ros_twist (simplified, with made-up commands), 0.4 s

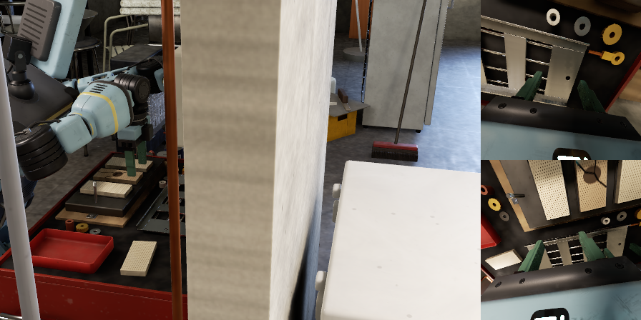R 469 -66 121, 1 0 -100, -1 100 0, 68. L 583 100 41, -1 -1 -100, -1 100 -1, 71. Base. Camera 1052 -1462 798, -20 89 -40, 98 22 1

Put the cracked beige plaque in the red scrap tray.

right_twist: {linear: {x: -0.162, y: 0.143, z: 0.004}, angular: {x: 0.00, y: 0.02, z: 0.00}}
right_gripper: {position: 0.068}
left_twist: {linear: {x: 0.000, y: 0.000, z: 0.000}, angular: {x: 0.00, y: 0.00, z: 0.00}}
left_gripper: {position: 0.071}
cmd_vel: {linear: {x: 0.000, y: 0.000}, angular: {z: 0.000}}
